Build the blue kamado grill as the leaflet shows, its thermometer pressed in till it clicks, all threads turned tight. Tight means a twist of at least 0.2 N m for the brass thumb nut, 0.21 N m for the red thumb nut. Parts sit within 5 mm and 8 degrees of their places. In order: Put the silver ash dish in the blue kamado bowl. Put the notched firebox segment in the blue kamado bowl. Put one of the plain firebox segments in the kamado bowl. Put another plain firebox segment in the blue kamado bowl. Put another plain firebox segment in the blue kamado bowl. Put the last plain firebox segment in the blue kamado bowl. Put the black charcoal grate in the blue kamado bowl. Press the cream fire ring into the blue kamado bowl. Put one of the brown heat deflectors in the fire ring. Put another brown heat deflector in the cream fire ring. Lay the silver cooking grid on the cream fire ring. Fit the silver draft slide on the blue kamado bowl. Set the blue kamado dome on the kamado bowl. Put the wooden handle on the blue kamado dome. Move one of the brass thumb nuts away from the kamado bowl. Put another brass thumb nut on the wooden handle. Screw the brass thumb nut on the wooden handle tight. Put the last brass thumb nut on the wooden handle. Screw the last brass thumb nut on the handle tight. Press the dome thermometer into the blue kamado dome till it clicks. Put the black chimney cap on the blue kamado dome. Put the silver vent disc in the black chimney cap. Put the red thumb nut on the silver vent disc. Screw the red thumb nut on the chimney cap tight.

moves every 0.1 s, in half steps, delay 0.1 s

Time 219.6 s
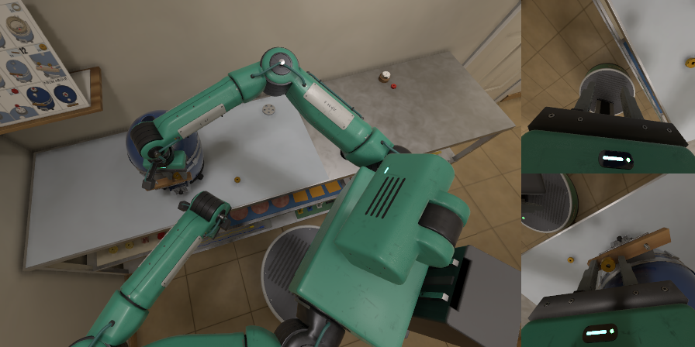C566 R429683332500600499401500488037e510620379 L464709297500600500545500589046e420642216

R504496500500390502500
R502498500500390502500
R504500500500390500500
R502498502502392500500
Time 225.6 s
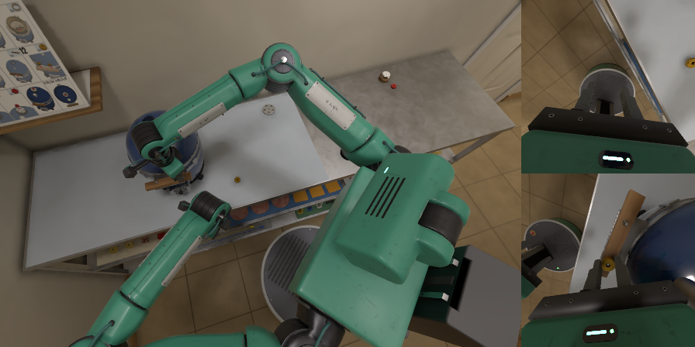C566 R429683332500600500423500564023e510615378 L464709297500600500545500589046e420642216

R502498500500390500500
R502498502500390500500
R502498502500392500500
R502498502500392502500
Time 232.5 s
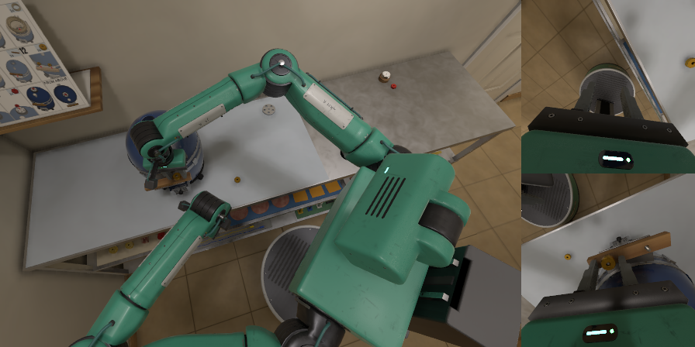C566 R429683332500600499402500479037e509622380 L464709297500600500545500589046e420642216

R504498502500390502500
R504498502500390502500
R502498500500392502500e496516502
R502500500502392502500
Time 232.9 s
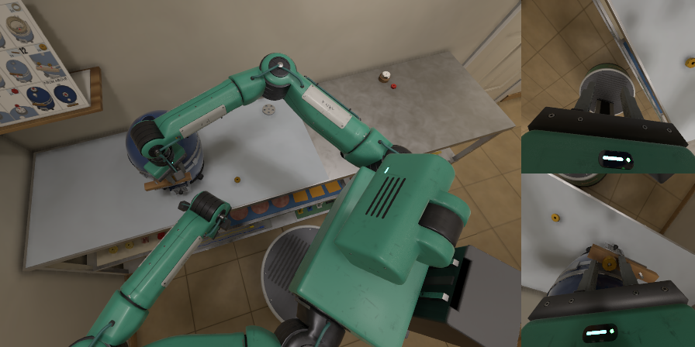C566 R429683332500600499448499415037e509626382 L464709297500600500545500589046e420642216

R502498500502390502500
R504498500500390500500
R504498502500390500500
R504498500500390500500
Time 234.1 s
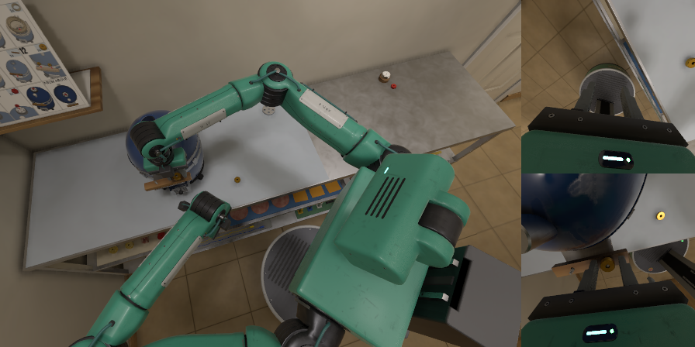C566 R429683332500600499598500521037e507634383 L464709297500600500545500589046e420642216

R502498500500390500500
R502498500500398500500
R502498500500436500500
R504498500500476500500
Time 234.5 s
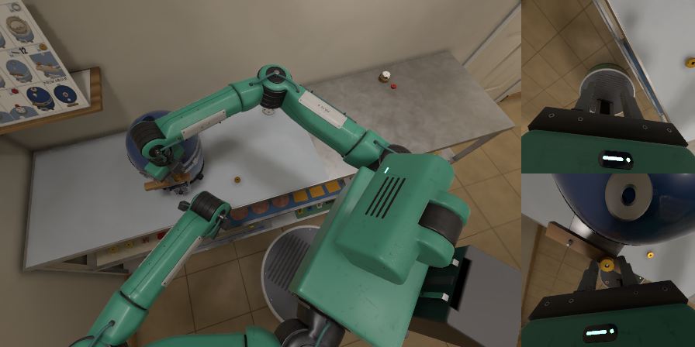C566 R429683332500600499549501587037e507637383 L464709297500600500545500589046e420642216

R504498500
hold
R502498502500508500463
R502498500500546500500
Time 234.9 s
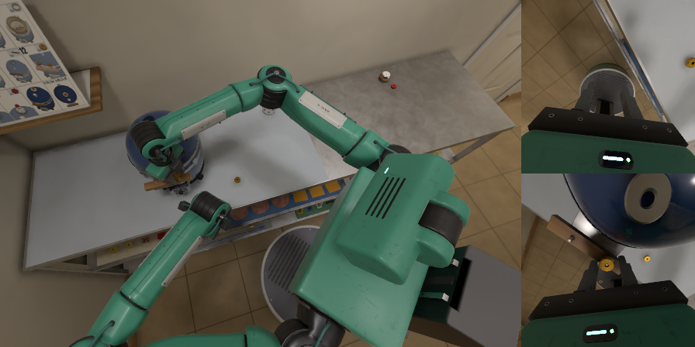C566 R429683332500600499545501589036e507637383 L464709297500600500545500589046e420642216

R502498500500586500500
R504498502500606500500
R502498502500604500500
R502498502500580500500
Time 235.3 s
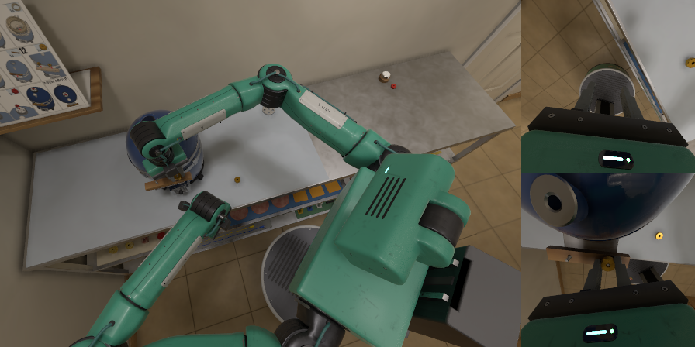C566 R429683332500600499583500555023e507636383 L464709297500600500545500589046e420642216

R502498500500554500500
R502498500500540500500
R502498500500536500500
R502498500500536500500
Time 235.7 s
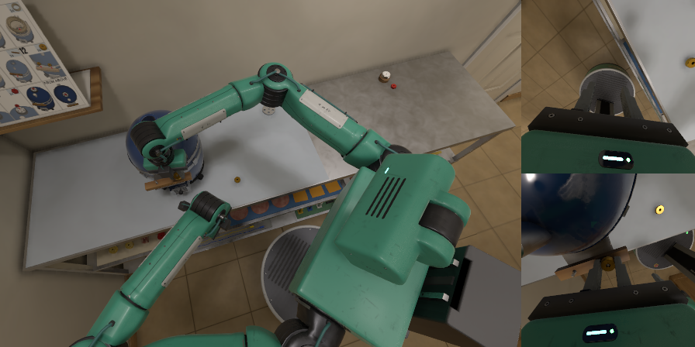C566 R429684332500600499600500508023e507635383 L464709297500600500545500589046e420642216

R502498500500540500500
R502498500500566500500e500488496
R502498500500594500500
R502498500500606498500
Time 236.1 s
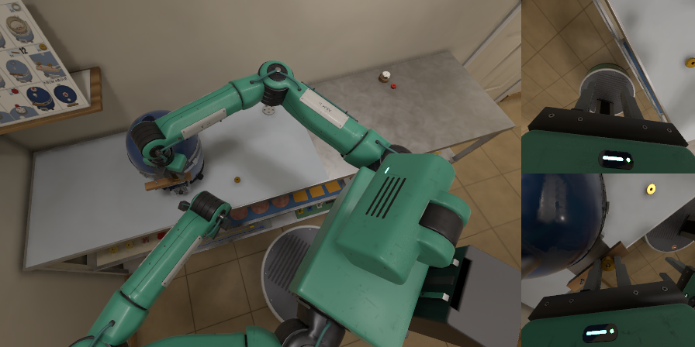C566 R429684332500600499597500476023e508633383 L464709297500600500545500589046e420642216

R502498500498608498500
R502498500498610500500
R502498502500610500500
R502498502500610498500
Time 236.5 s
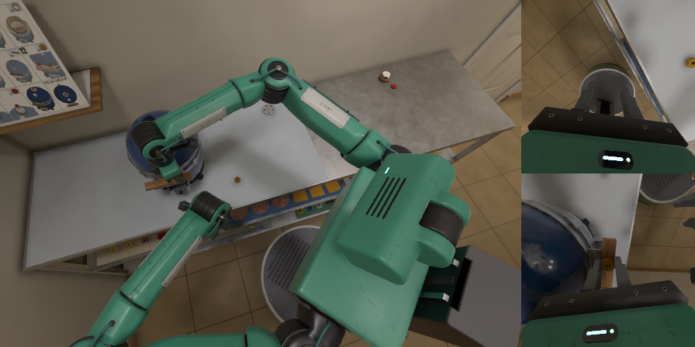C566 R429684332500600499541500409023e508631383 L464709297500600500545500589046e420642216

R502498500500610498500
R502498500500610500500
R502498502498610500500e502480494
R502498502498610500500
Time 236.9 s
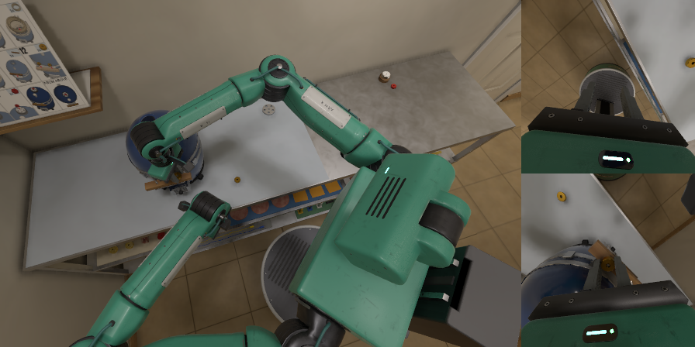C566 R429684332500600500462500407023e508628382 L464709297500600500545500589046e420642216

R502498502500610500500
R502498502500610500500
R502498502500610500500
R502498502500610500500
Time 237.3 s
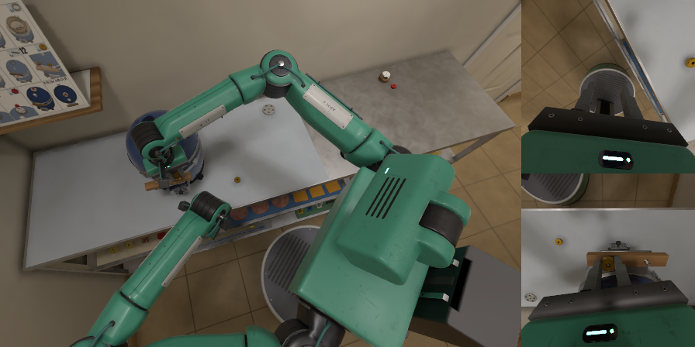C566 R429684332500600500407500464023e509623381 L464709297500600500545500589046e420642216

R502498502498610500500
R502498502498610500500
R502496502500604498500
R502496502500566498500
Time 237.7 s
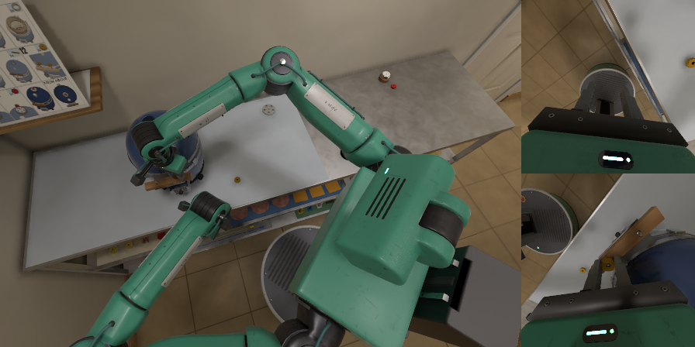C566 R429684332500600499410500543023e510619379 L464709297500600500545500589046e420642216

R502496502500524500500
hold
hold
R502496502500454500514
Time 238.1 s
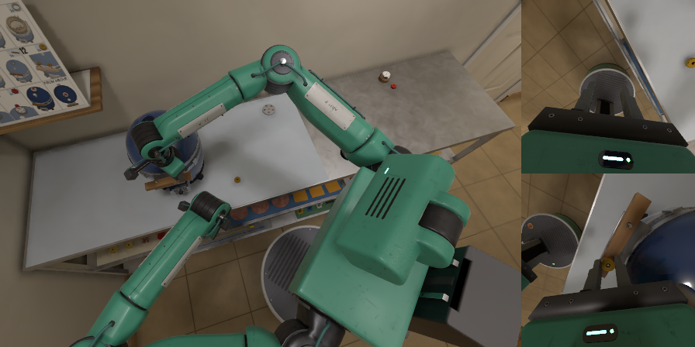C566 R429684332500600499420500560023e510617378 L464709297500600500545500589046e420642216

R502498502500410500500
R502498502500392502500
R502498502500390502500
R502498502500388502500
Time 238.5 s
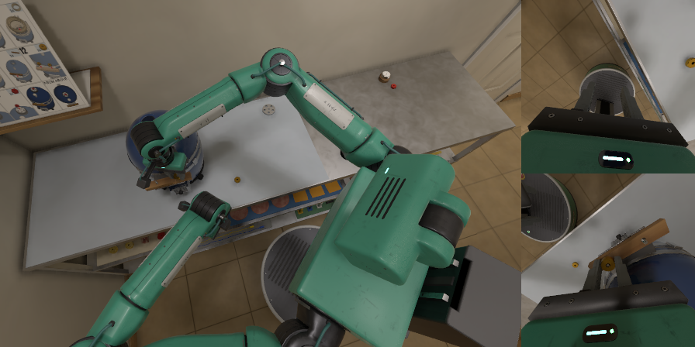C566 R429684332500600499400500503035e510621380 L464709297500600500545500589046e420642216

R502498500500390500500
R504498498502392500500
R502498498500392502500
R504498500500390502500e496514502
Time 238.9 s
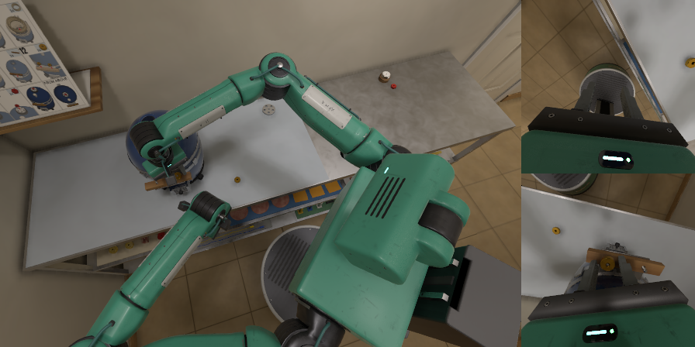C566 R429684332500600500429500429037e509625381 L464709297500600500545500589046e420642216

R504500502500390502500
R502498502500392502500
R502498500500392500500
R502498500502392500500
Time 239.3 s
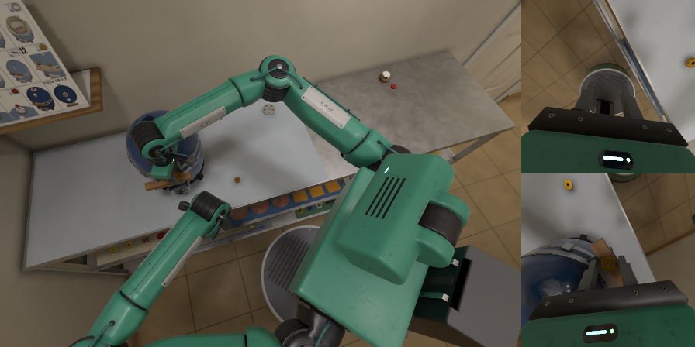C566 R429684332500600499502499400037e508628382 L464709297500600500545500589046e420642216

R504498500500392502500
R504498500500392502500
R504498502500392502500
R504500500500390500500
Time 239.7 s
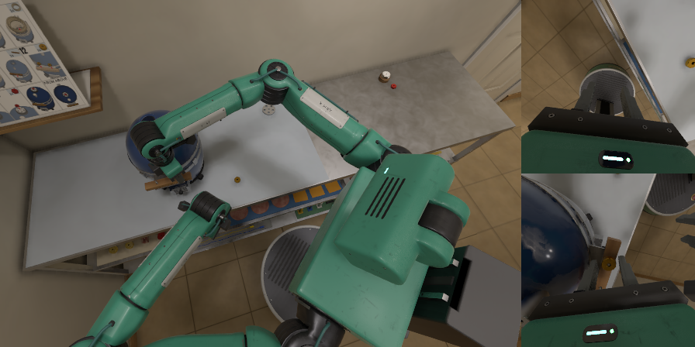C566 R429684332500600499574500432037e508632383 L464709297500600500545500589046e420642216

R502498500500390500500
R502498498500392502500
R502498500500392502500
R504498502502392500500e498506498
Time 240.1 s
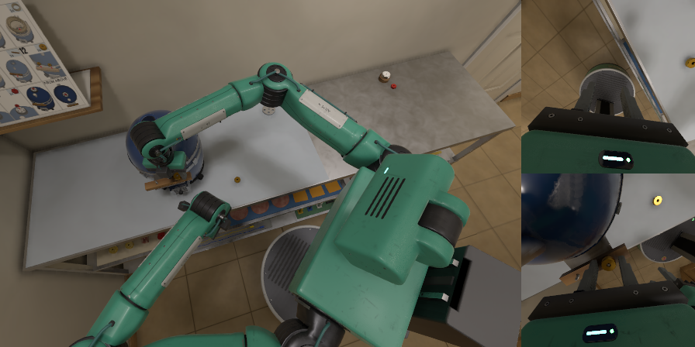C566 R429684332500600499600500506037e507635383 L464709297500600500545500589046e420642216

R504498500502392500500
R502498498500392502500
R502498500500398500500
R504498502500436500500
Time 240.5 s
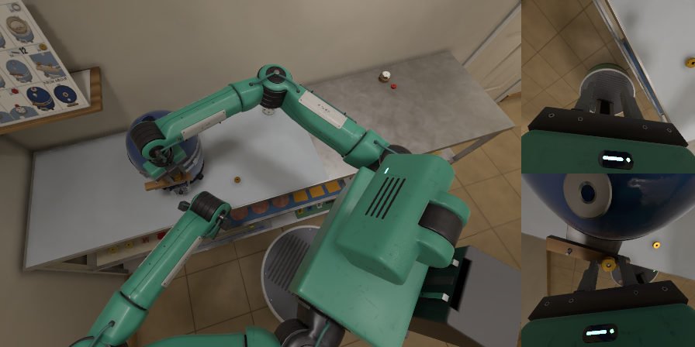C566 R429684332500600499565501576037e507636383 L464709297500600500545500589046e420642216

R504498500500476500500
hold
R502498500
R502498500500508500463
